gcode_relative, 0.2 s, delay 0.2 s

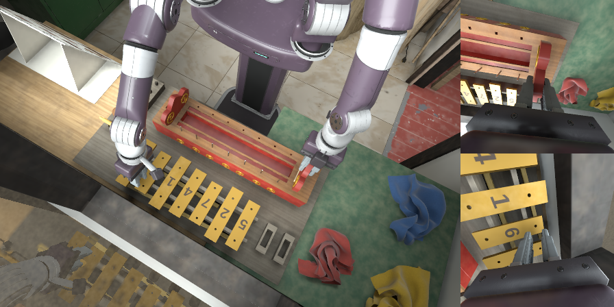R 648 -58 896, 27 1 -96, 96 1 27, 21. L 389 353 962, 20 0 -98, -1 100 -1, 20. Base. Camera 716 249 1675, -33 -14 -93, -50 87 5

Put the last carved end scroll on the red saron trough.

T2 G91 G1 X-0.7 Y0.9 Z-2.8 A0.4 B0.0 C0.0 S0.0
